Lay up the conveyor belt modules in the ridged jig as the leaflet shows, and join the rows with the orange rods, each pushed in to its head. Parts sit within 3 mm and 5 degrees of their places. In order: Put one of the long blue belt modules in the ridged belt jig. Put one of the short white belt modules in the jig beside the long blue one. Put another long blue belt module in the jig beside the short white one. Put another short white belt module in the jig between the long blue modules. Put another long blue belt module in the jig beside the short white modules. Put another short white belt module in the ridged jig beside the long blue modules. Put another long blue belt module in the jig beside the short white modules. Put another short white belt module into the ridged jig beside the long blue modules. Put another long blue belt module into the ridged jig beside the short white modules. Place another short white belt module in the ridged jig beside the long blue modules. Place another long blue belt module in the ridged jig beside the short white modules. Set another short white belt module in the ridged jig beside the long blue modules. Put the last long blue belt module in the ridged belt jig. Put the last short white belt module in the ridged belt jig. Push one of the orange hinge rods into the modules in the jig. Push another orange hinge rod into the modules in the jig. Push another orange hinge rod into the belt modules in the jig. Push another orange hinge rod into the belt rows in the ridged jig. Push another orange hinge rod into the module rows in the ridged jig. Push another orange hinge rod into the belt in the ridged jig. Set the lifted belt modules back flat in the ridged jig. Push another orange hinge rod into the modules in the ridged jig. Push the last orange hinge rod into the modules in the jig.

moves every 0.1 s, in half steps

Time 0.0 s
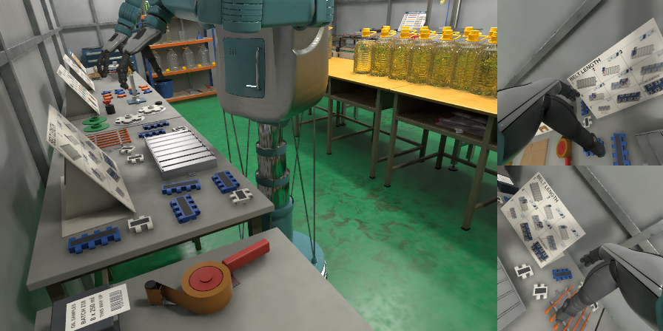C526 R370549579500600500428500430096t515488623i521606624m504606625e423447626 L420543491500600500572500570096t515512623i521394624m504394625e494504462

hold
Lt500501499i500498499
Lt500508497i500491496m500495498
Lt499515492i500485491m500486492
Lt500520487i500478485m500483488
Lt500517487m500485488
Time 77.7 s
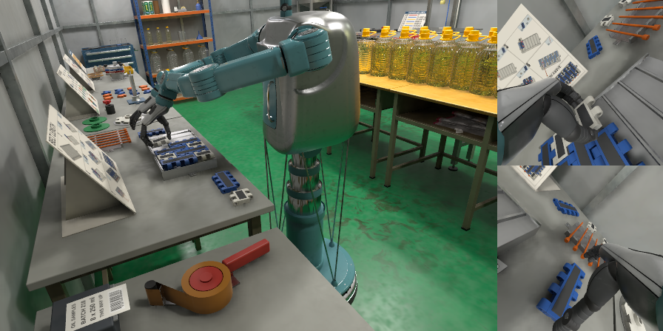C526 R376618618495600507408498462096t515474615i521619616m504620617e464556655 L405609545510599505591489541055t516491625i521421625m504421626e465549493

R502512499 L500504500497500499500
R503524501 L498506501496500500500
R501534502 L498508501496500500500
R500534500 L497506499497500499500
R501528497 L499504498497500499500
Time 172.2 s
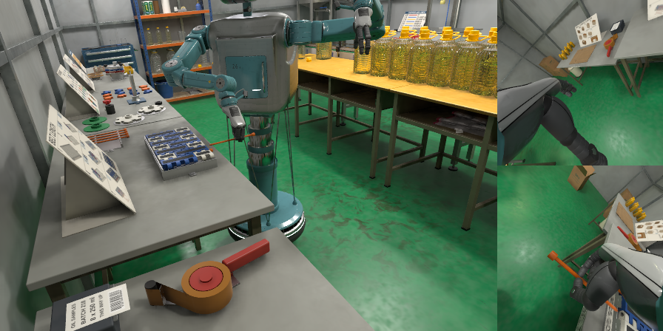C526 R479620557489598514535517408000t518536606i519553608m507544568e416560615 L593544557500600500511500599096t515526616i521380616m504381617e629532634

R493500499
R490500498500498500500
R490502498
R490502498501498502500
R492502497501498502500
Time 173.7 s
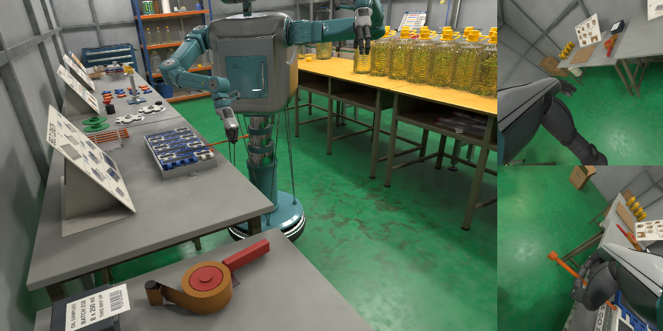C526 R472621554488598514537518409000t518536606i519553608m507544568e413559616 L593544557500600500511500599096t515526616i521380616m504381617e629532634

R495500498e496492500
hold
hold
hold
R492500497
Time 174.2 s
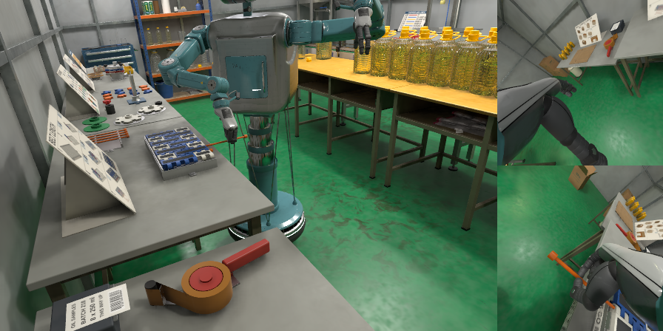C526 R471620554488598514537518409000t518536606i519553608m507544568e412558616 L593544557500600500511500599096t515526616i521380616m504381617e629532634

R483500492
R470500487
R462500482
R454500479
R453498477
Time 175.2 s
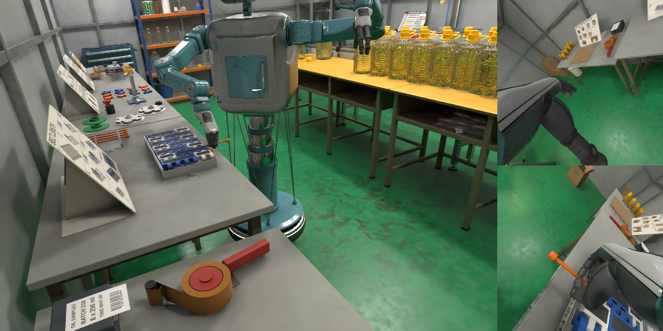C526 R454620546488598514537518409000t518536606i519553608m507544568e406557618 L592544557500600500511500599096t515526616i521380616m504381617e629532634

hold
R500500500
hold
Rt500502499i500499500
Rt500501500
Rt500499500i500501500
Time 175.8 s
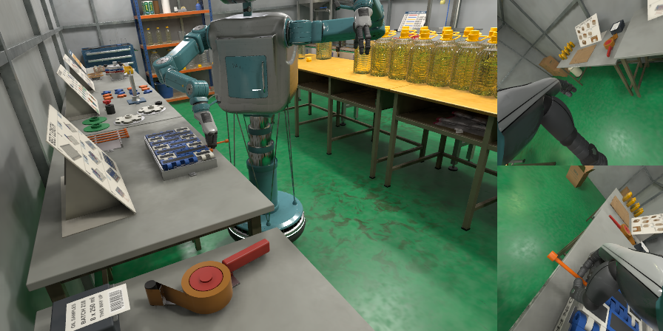C526 R453620546488598514537518409000t518535606i519554608m507544568e406557618 L593544557500600500511500599096t515526616i521380616m504381617e629532634

Rt500498500
Rt500498500i500502500
Rt500497501i499503500
Rt500495500i499507499m500500501
Rt500494500i499509500m500500502
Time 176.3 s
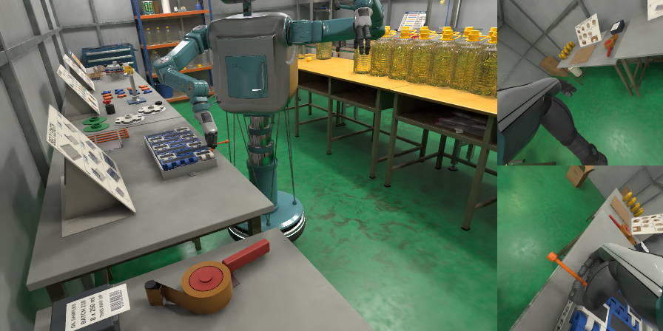C526 R453620546488598514537518409006t518531607i518559608m507544569e406557618 L593544557500600500511500599096t515526616i521380616m504381617e629532634

Rt500497500i499507500
Rt500499500m500500502
R500498500m500500504
R500488500
R503478501
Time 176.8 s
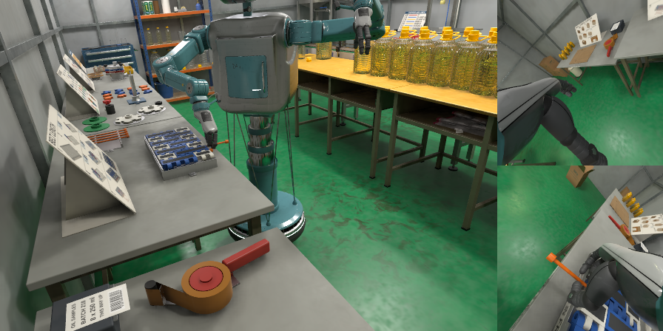C526 R453620546488598514537518409011t518529607i517565608m507543573e406557618 L593544557500600500511500599096t515526616i521380616m504381617e629532634

R516472513501498497500
R536474528
R557484545502496495500e497494499
R572496556502496495500
R566510552502496495500
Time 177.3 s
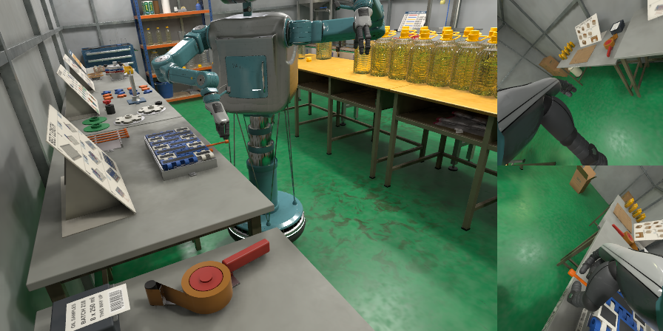C526 R466615556491599515540517410011t518529607i517565608m507544574e405555618 L593544557500600500511500599096t515526616i521380616m504381617e629532634

R550520539502498495500
R527528521
R508528508
R492518497
R481504491
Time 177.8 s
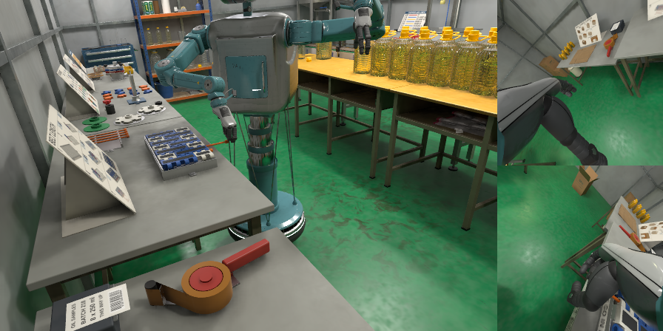C526 R470620559493599516541517410011t518529607i517565608m507544574e407560619 L593544557500600500511500599096t515526616i521380616m504381617e629532634

R473500488
R469500485
R469500485
R470500487
R469500485
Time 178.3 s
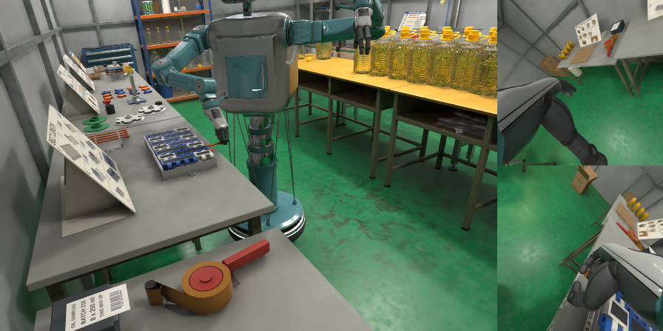C526 R462620556493599516541517410011t518529607i517565608m507544574e404559620 L593544557500600500511500599096t515526616i521380616m504381617e629532634

R469500485
R469500485
R468500486
R468500488
R470500487
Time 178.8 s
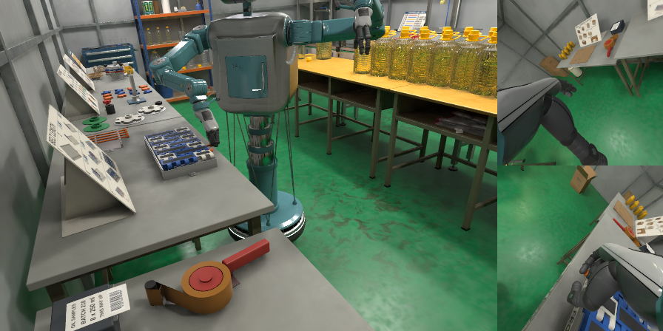C526 R454620552493599516540517410011t518529607i517565608m507544574e402558621 L593544557500600500511500599096t515526616i521380616m504381617e629532634

R475500487
R480500489
R487500495
R492500497
hold
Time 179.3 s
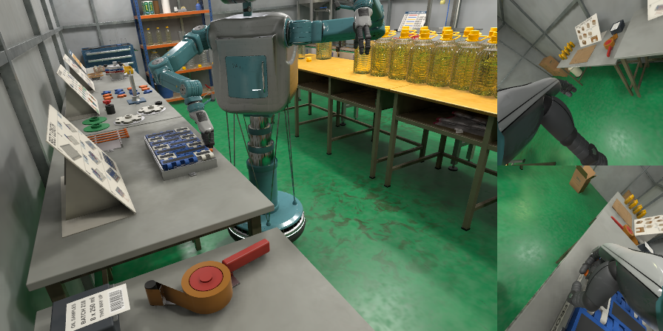C526 R450620550493599516541517410011t518529607i517565608m507544574e401558622 L593544557500600500511500599096t515526616i521380616m504381617e629532634

hold
Rm499500501
hold
R500498500t500503500i500498500e498490496
R500486500t500502499i500498499m500500499
R498470501t500502500i500498500m501500500
R489448505t500501499i500498499
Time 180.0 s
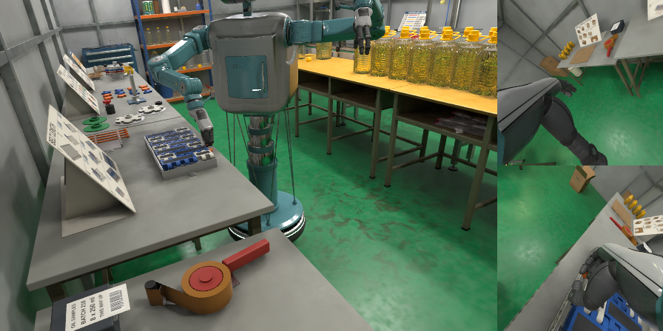C526 R450617550493599516540517410008t518531606i518563608m506543574e400555621 L593544557500600500511500599096t515526616i521380616m504381617e629532634

R474436511m500500498
R443448525t500499500i500499500m499500500
R416472539t500501500i500498500m500500499
R402492545t500500501i500500501m500500502
R398502547
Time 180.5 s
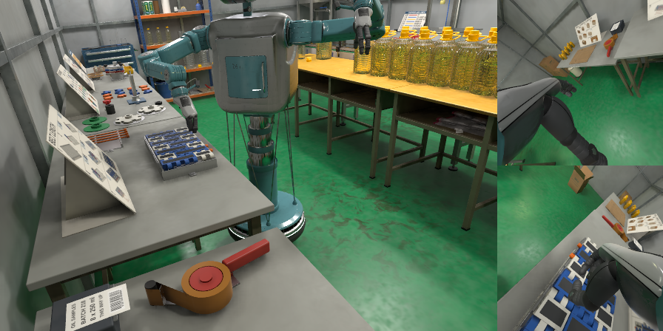C526 R433607558493599515540517410006t518532606i518561608m506543573e386550632 L592544557500600500511500599096t515526616i521380616m504381617e629532634

R398506547i500501500e444490568
R400508546e453488566
R399508544e459490566
R400510546
R398510547
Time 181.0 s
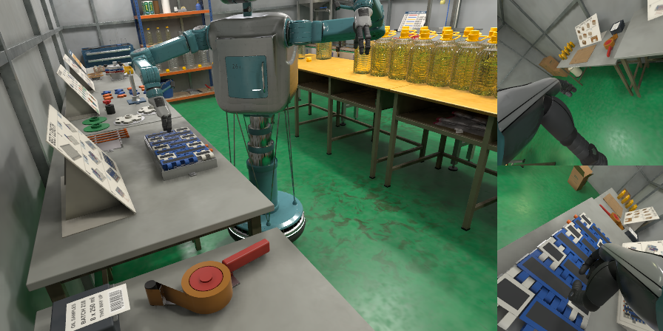C526 R406609570493599515541517410007t518531607i518563608m506543575e374548650 L593544557500600500511500599096t515526616i521380616m504381617e629532634

R397508545
R397508545
R399508544
R400508546
R400508546
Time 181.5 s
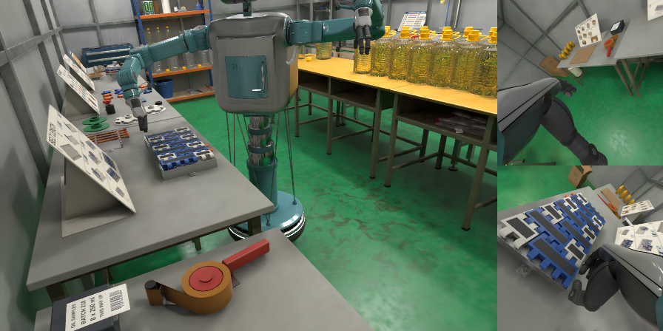C526 R379611582493599515541517410007t518531607i518563608m506543575e369547666 L593544557500600500511500599096t515526616i521380616m504381617e629532634

R400508546e492490532
R397508545
R397508545501500502500
R402508545
R411510541
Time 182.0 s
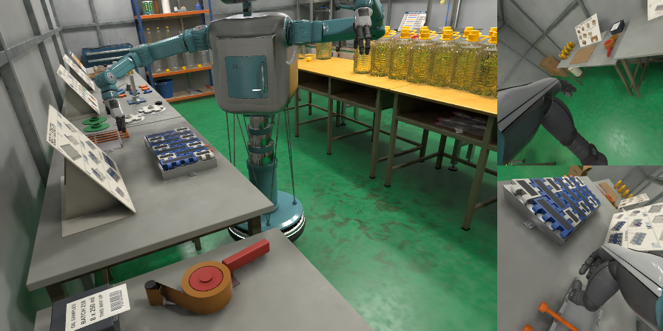C526 R352613595493599516541517410007t518531607i518563608m506543575e367546672 L593544557500600500511500599096t515526616i521380616m504381617e629532634

R422510536
R436514528
R450516522
R471518513
R487518506
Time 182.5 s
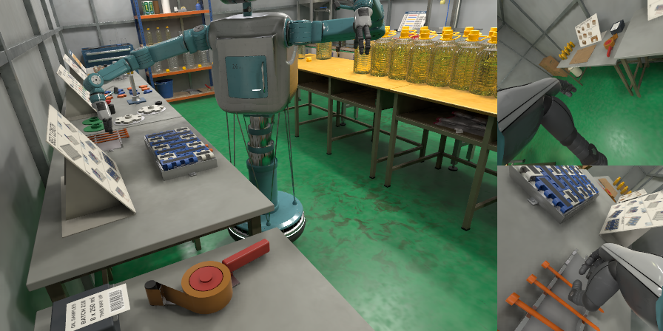C526 R336617602493599516541517410007t518531607i518563608m506543575e368549669 L593544557500600500511500599096t515526616i521380616m504381617e629532634

R496514502
R500508500
hold
hold
hold
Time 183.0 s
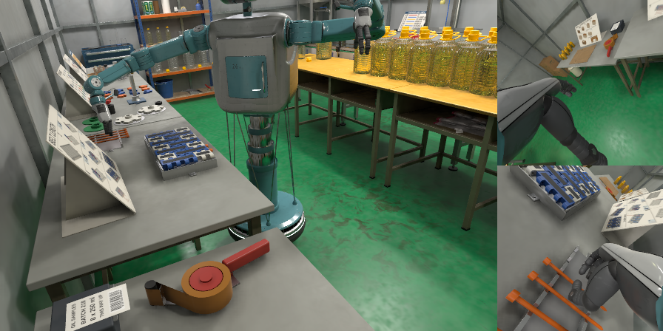C526 R336619602493598516541518410007t518531607i518563608m506543575e369550668 L593544557500600500511500599096t515526616i521380616m504381617e629532634

R501514502
R503528501
R503536501
R501536502
R500526500
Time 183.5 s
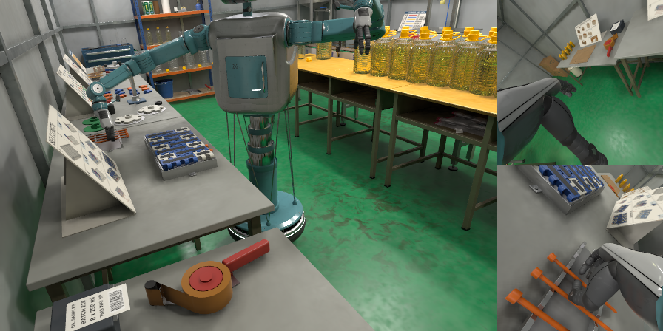C526 R336625602493598516541517410007t518531607i518563608m506543575e370553667 L593544557500600500511500599096t515526616i521380616m504381617e629532634

R500516500
R500508500
hold
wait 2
Rt500505500i500495500
hold
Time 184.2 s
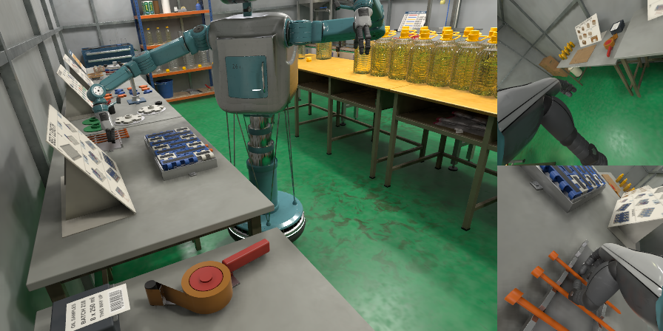C526 R336628602493598516541518410004t518533607i518561608m506543575e370554666 L593544557500600500511500599096t515526616i521380616m504381617e629532634

Ri501495500
Ri501495500
Ri501495500
Rt500496500i500495500
Rt500498499i500499499
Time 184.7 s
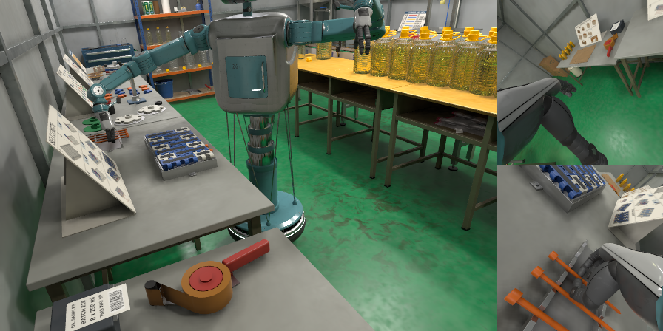C526 R336628602493598516541517410000t518534607i519554608m506543575e370554666 L593544557500600500511500599096t515526616i521380616m504381617e629532634

Rt500501498i500499498m500500498
Rt500502499m500500497
Rt500502499i500498499m500500497
Rm500500497
Rm500500497
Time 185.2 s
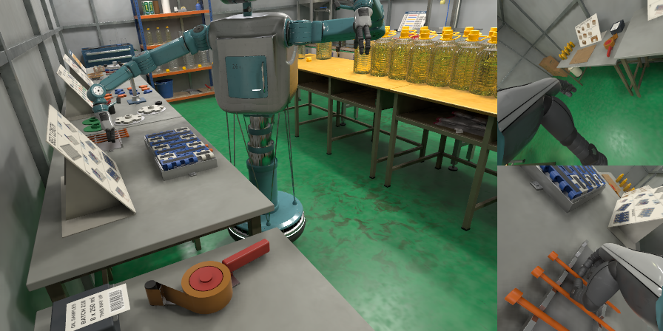C526 R336628602493598516541518410000t518535606i519554607m506543571e370554666 L593544557500600500511500599096t515526616i521380616m504381617e629532634

Rt500502500m500500497
hold
hold
hold
R500486500
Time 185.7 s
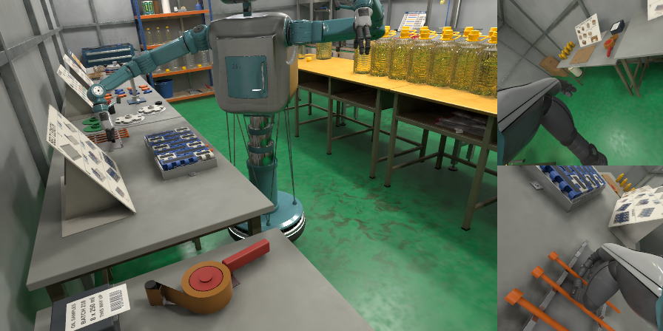C526 R336628602493598516541518410000t518535606i519554607m506543568e370554666 L593544557500600500511500599096t515526616i521380616m504381617e629532634

R502470499e491478510
R510450498
R524436494
R554442488
R583460481
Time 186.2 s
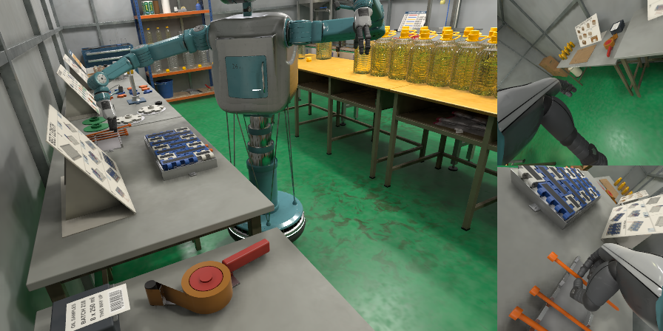C526 R345614600492598516540518410000t517535606i519554607m506543568e367547673 L593544557500600500511500599096t515526616i521380616m504381617e629532634

R602480478498500501500
R607492475
R607498475500502500500
R606498473e500496489
R609496474
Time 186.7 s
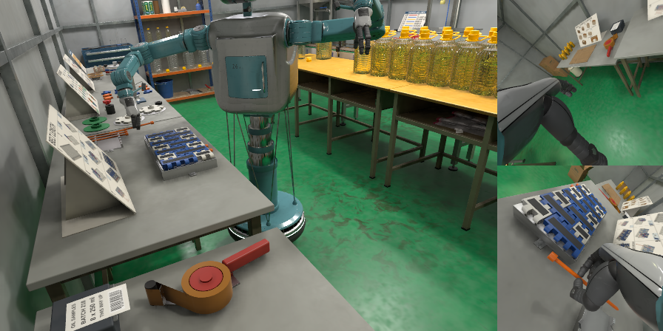C526 R370612594491598516539518410000t517535606i519554607m506543568e367545677 L593544557500600500511500599096t515526616i521380616m504381617e629532634

R609496474
R607498475498502501500
R606498473
R605498476
R605500476
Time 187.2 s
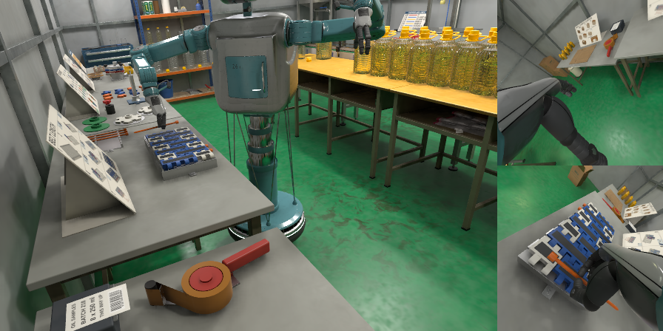C526 R401611586490598515538517409000t517535606i519554607m506543568e368548668 L593544557500600500511500599096t515526616i521380616m504381617e629532634

R607500475e518514440
R607498475500502500500e523514433
R606496473498502501500e528516429
R607498475
R607498475
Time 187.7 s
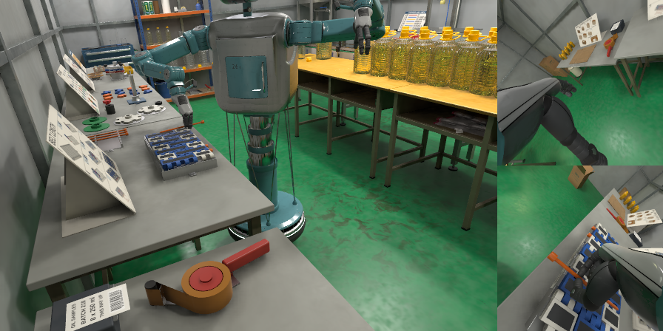C526 R430611580490598514537517409000t517535606i519554607m506543568e375552650 L593544557500600500511500599096t515526616i521380616m504381617e629532634

R606498473498502501500
R604498474
R605498476
R605500476501500502500e571510428
R603502477e575506432
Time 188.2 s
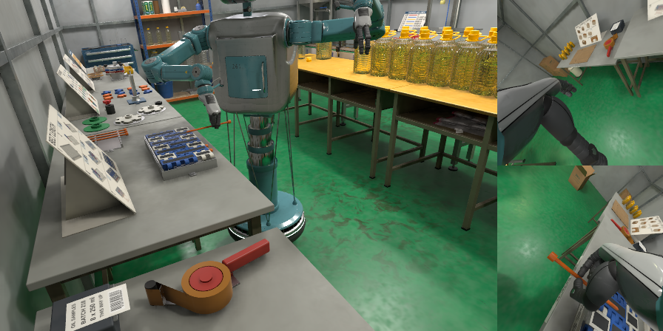C526 R458611573489598515536518409000t517535606i519554607m506543568e391558630 L592544557500600500511500599096t515526616i521380616m504381617e629532634

R593508479498500501500
R577516482
R552528488
R530538494
R512534497
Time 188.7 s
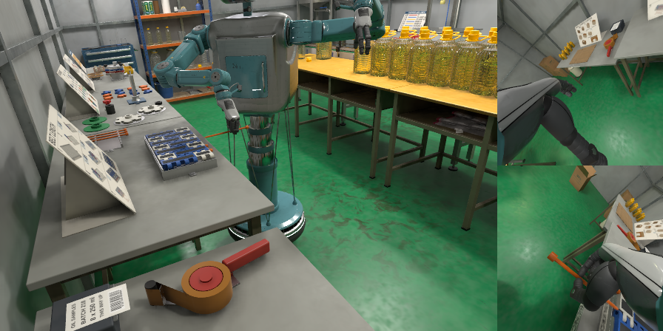C526 R473616569489598514536517408000t517535606i519554607m506543568e406562621 L593544557500600500511500599096t515526616i521380616m504381617e629532634

R504524498
R500514500
R500506500
hold
R500502500t501503498i500499500
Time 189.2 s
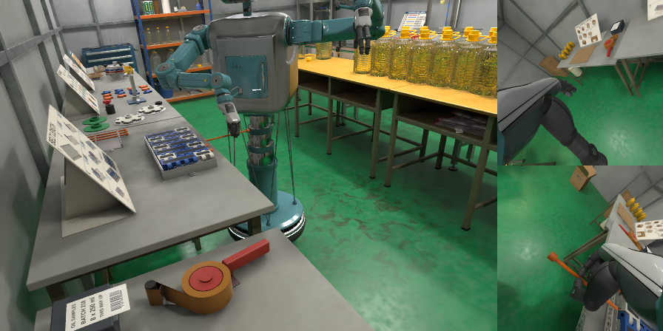C526 R474620569489598514536517408000t517535606i519554607m506543568e406564621 L593544557500600500511500599096t515526616i521380616m504381617e629532634

R500502500500502500500
hold
hold
hold
R496500500
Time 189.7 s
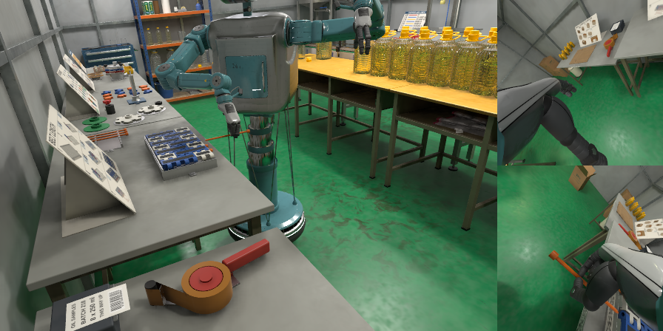C526 R474620569489598514535517408000t518536605i519554608m506543568e407564621 L593544557500600500511500599096t515526616i521380616m504381617e629532634

R493500499501500502500
R490500498
R491500495t500501500i500498499
R491502495
R490502498500502500500
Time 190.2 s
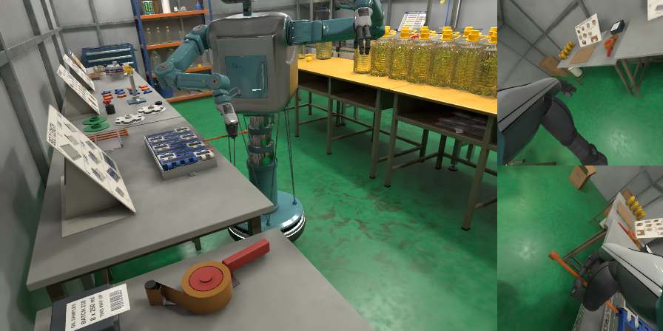C526 R471621568488598514535517408000t518536606i519554608m506543568e406564622 L593544557500600500511500599096t515526616i521380616m504381617e629532634

R490500498
R491500495
R491500495
R491500495
R491500495
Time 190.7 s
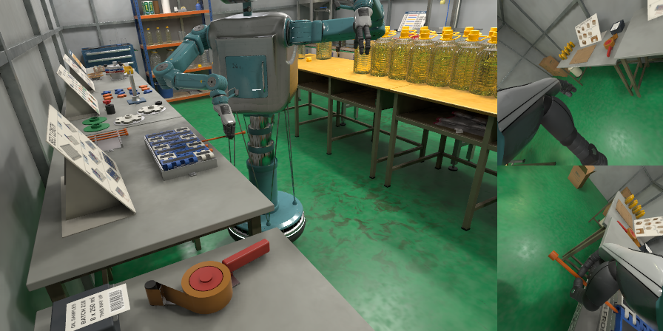C526 R469621567489598514535518408000t518536606i519554608m506543568e404563622 L593544557500600500511500599096t515526616i521380616m504381617e629532634

R492500497
R492498497
R489498496
R489500496t500502499i500498499
R491500495
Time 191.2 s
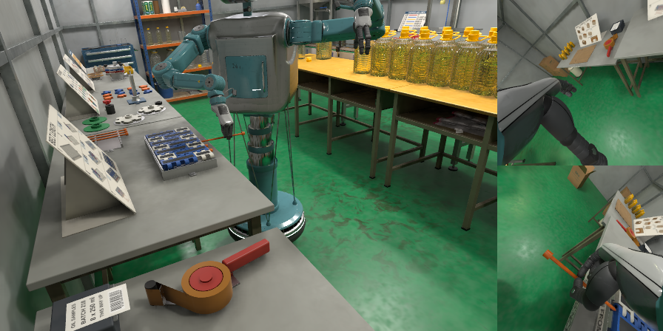C526 R467620566489598514535517408000t518536606i519553608m506543568e403563623 L593544557500600500511500599096t515526616i521380616m504381617e629532634

R494500496
hold
hold
hold
R492500497
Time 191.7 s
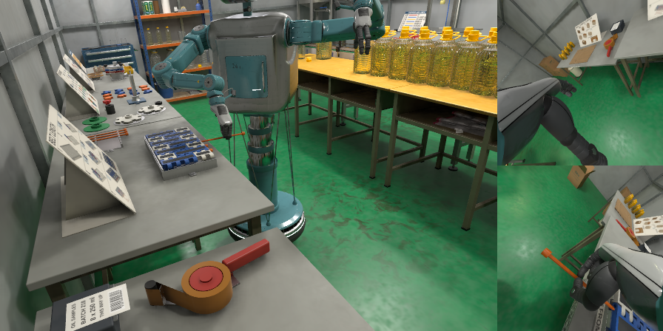C526 R466620566489598514535517408000t518536606i519553608m506543568e403563623 L593544557500600500511500599096t515526616i521380616m504381617e629532634

R483500492
R469500485
R459500481e481486506
R452500480
R452500480
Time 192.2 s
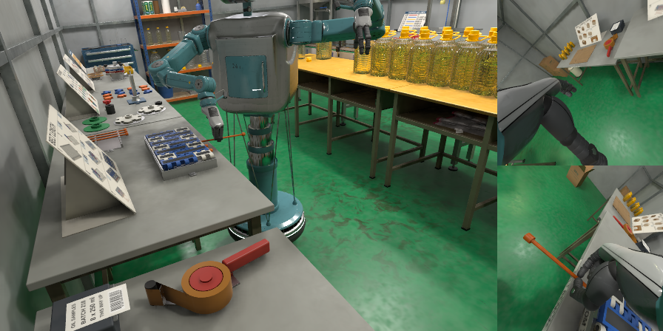C526 R458620562488598514535518408000t518536606i519553608m506543568e399561624 L593544557500600500511500599096t515526616i521380616m504381617e629532634

R454500479
R456500480
R467500484
R477500488
R489500494
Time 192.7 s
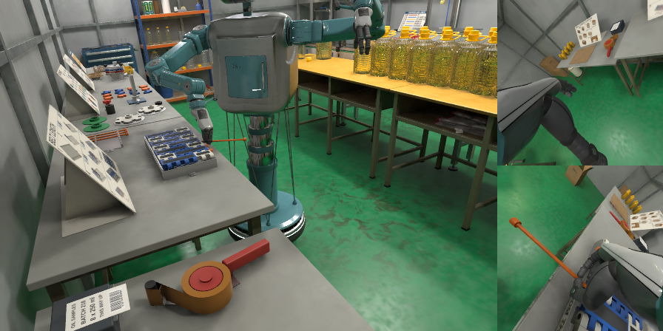C526 R448621557488598514535517408000t518536606i519553608m506543568e396559626 L593544557500600500511500599096t515526616i521380616m504381617e629532634

hold
hold
hold
Rt500501500i500499500
Rt500499500i500501500
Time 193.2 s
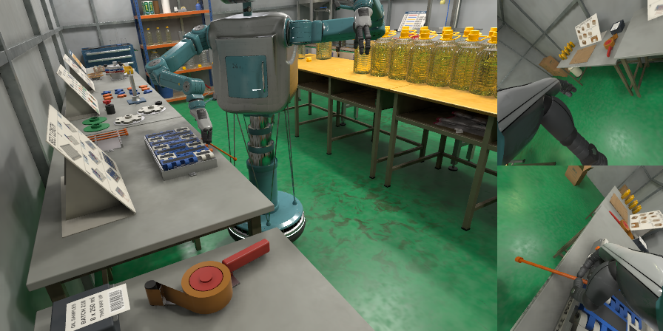C526 R447621557488598514535517408000t518536606i519553608m506543568e396559626 L593544557500600500511500599096t515526616i521380616m504381617e629532634

Rt500498500i500502500
Rt500497500i500503500
Rt500495501i499507500m500500501
Rt500493501i499510500m500500502
Rt500495501i499508500m500499503
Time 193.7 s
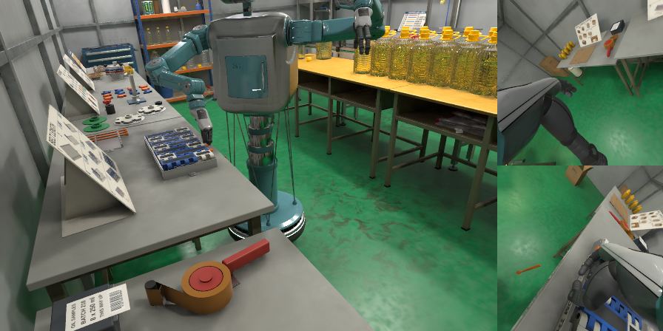C526 R448621557489598514535517408008t518530607i518562608m506543570e396559626 L593544557500600500511500599096t515526616i521380616m504381617e629532634

Rt499498500m500499503
Rm500500504
R500498500m500501503
R500490500
R503478503
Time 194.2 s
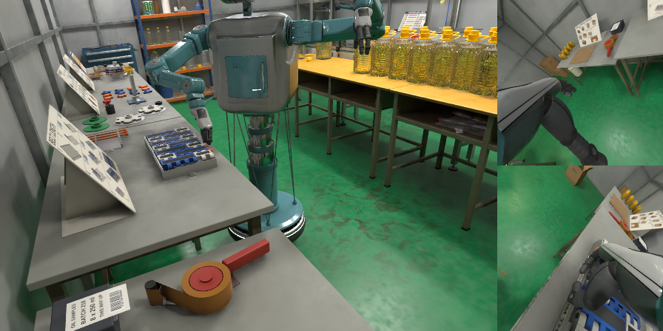C526 R448619557489598514535517408010t517529606i518565608m506543574e396559626 L593544557500600500511500599096t515526616i521380616m504381617e629532634

R516472513501498497500
R534472527503496497500
R554482544503494497500
R569494553502494495500e507506497
R563512549502494495500e510514498
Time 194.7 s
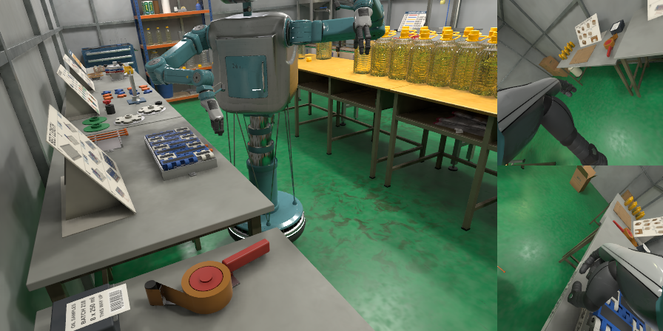C526 R458614566491598515538517409010t517529606i518565608m506543574e396558626 L593544557500600500511500599096t515526616i521380616m504381617e629532634

R547522538502496495500e511518500
R525528522
R507526506
R492518497
R481506491
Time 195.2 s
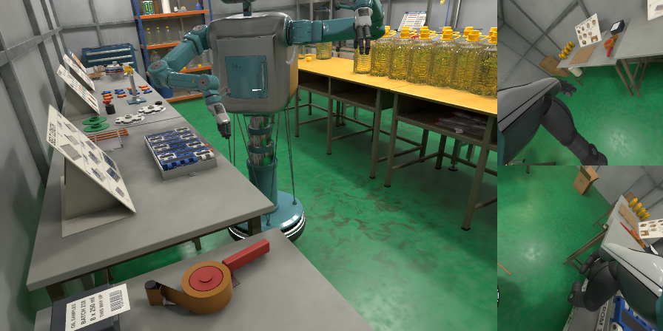C526 R464620571493598516540517410010t517529606i518565608m506543574e398562626 L593544557500600500511500599096t515526616i521380616m504381617e629532634

R470500487
R467498484
R466500482
R465500485
R465500485
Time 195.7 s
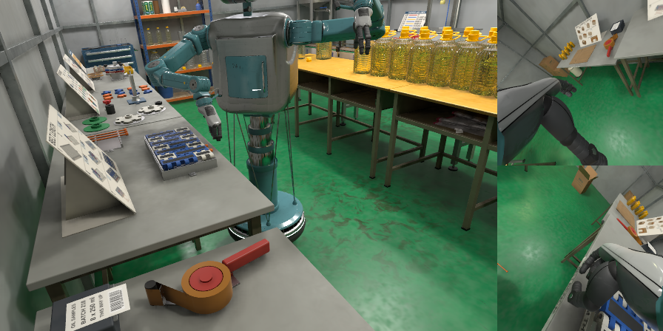C526 R455620566493598516540517410010t517529606i518565608m506543574e394561628 L593544557500600500511500599096t515526616i521380616m504381617e629532634

R467500484
R467500484
R468500486
R470500487
R476500489
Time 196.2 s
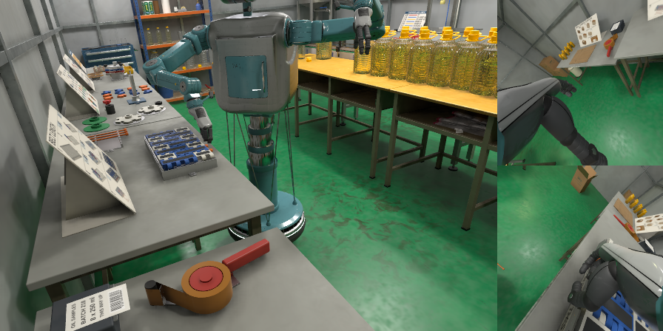C526 R447620563493598516540517410010t517529606i518565608m506543574e392560630 L593544557500600500511500599096t515526616i521380616m504381617e629532634

R483500492
R489500496
hold
hold
hold
R500486500t501501500i500499500
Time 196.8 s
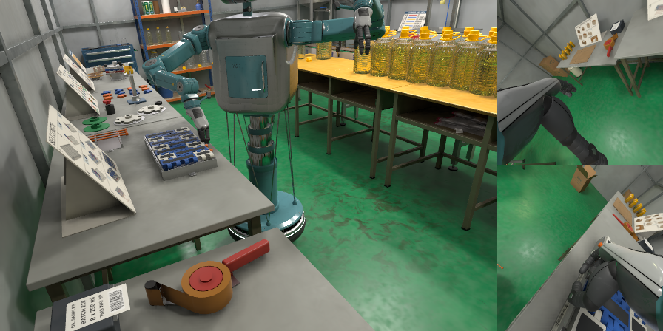C526 R445620562493598516540517410010t517529606i518565608m506543574e391559631 L593544557500600500511500599096t515526616i521380616m504381617e629532634

R498470501t501503499i500498499m500500498
R491450504t501501500i500499500m499500500
R476438510t500502499i500498499m500500499
R446448521m500500497e459464531
R417470534t500499500i500499500m500500501
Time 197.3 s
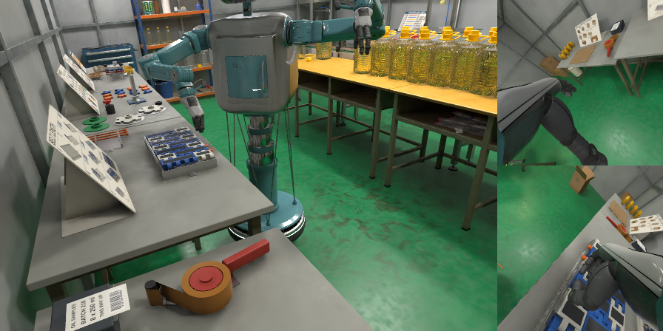C526 R439608564493599516540517410007t518531606i518563607m506543572e385553634 L593544557500600500511500599096t515526616i521380616m504381617e629532634

R403490542t500501500i500498500m500500499
R399502544t500500501i500500501m500500502
R400506541t500502500i500499500m500500499
R400508541t500500501i500501500m500500502
R399510544
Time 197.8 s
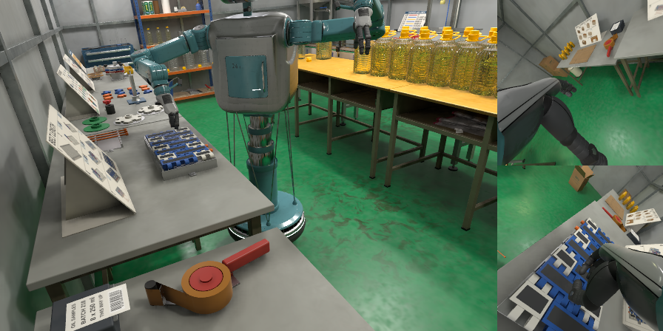C526 R412608576493599516540517410006t518532606i518562607m506543572e373550653 L593544557500600500511500599096t515526616i521380616m504381617e629532634

R399510544t500499500
R400508541e479482562
R400508541e483480556
R398508542
R399508544
